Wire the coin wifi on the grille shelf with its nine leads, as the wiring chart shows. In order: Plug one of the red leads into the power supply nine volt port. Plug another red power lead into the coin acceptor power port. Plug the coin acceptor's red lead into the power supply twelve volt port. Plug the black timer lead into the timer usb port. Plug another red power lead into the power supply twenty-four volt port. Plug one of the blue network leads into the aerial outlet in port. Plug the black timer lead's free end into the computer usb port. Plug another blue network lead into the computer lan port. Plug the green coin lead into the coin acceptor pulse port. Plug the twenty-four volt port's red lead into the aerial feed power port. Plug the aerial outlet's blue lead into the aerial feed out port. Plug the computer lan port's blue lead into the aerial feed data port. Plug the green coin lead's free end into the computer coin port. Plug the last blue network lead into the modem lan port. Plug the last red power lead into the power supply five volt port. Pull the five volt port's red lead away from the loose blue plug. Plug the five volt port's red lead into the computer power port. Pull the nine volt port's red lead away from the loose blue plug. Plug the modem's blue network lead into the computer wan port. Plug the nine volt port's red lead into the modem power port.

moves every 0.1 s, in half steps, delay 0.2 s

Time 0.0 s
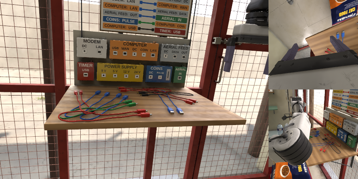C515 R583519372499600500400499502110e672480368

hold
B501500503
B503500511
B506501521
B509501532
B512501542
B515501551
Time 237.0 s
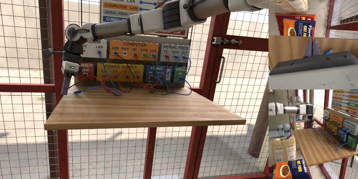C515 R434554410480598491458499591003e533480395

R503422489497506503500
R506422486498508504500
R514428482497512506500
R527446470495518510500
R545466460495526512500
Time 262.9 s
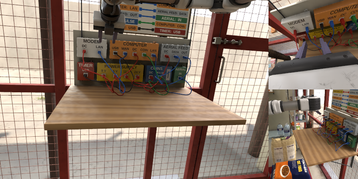C515 R475502434485562577598501519044e574462400

R607488452506500500500
R601488454506500500500e600488458
R584490462504502502500e580488460
R559494473503502500500
R535498485
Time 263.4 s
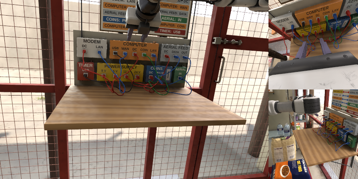C515 R504499420484557581598500519044e602460391

R516500494
R504500499500500500500
hold
hold
hold
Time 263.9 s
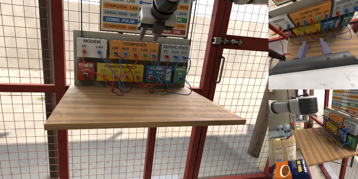C515 R513498417485556581598500519044e611459387

hold
hold
hold
hold
hold
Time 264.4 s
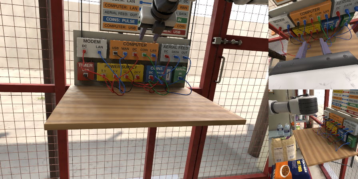C515 R513498417484556581598500519044e611459387

hold
hold
hold
hold
hold
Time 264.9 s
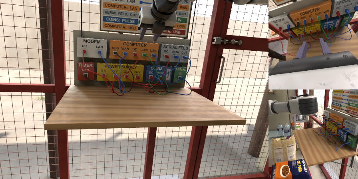C515 R513498417485556581598500519044e611459387

done
